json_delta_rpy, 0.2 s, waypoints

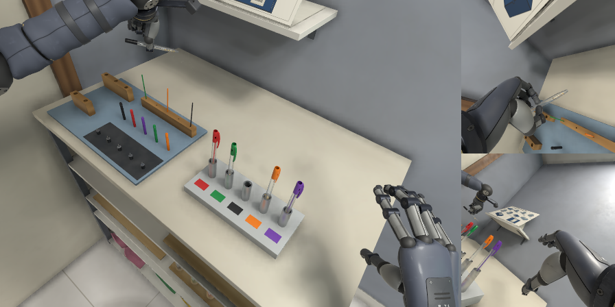R 541 -253 180, 67 60 -43, 32 29 90, 96, tips 15 -12 123, 21 106 124, 4 106 125, -13 107 122, -28 104 102. L 652 392 203, -1 20 -98, -68 -72 -14, 0, tips 19 -35 107, 19 -53 108, 7 -44 64, -10 -42 57, -22 -42 52. Base. Camera 214 -182 553, 58 38 -72, 61 -79 8

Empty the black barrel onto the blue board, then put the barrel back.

{"right": {"position": {"x": 0.1, "y": 0.1, "z": 0.0}, "thumb": {"thumb_x": 0.0, "thumb_y": 0.1, "thumb_z": 0.0}, "index": {"index_x": 0.0, "index_y": -0.1, "index_z": 0.0}, "middle": {"middle_x": 0.0, "middle_y": -0.1, "middle_z": 0.0}, "ring": {"ring_x": 0.0, "ring_y": -0.1, "ring_z": 0.0}, "little": {"little_x": 0.0, "little_y": -0.1, "little_z": 0.0}}, "left": {"position": {"x": 5.3, "y": 27.1, "z": -8.2}, "rotation": {"roll": -3.5, "pitch": -1.9, "yaw": 7.6}, "thumb": {"thumb_x": 0.7, "thumb_y": -3.4, "thumb_z": -1.4}, "index": {"index_x": 0.6, "index_y": 3.6, "index_z": -2.3}, "middle": {"middle_x": 0.0, "middle_y": -0.1, "middle_z": 0.0}, "ring": {"ring_x": -0.3, "ring_y": 0.6, "ring_z": -0.2}, "little": {"little_x": 0.4, "little_y": 0.0, "little_z": -0.1}}, "base": {"forward": 0.1, "left": 0.0, "turn_left": 0.0}}
